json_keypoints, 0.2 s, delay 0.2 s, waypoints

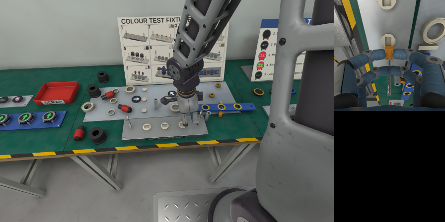R 649 74 59, 1 -15 -99, 100 1 0, 9, tips 18 -12 130, 18 13 130, -18 6 130, -18 -6 130. Base. Head -4 51. Camera 298 185 546, 63 -4 -78, -7 -100 0
{"arm": {"points": [648.1, 92.6, 177.7, 634.4, 73.9, 59.1, 663.1, 74.3, 59.2], "thumb": [18.4, -12.1, 129.9], "index": [18.4, 12.7, 129.9], "middle": [-18.4, 5.7, 130.4], "ring": [-18.4, -5.7, 130.4]}, "base": [0.0, 0.0, 0.000], "head": [-0.066, 0.887]}

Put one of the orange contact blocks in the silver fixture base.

{"arm": {"points": [648.4, 92.7, 172.3, 639.2, 73.9, 53.7, 659.2, 74.3, 53.8], "thumb": [18.4, -4.7, 125.8], "index": [18.4, 0.6, 123.6], "middle": [-18.4, -6.8, 122.8], "ring": [-18.4, 6.8, 122.8]}, "base": [0.0, 0.1, 0.000]}
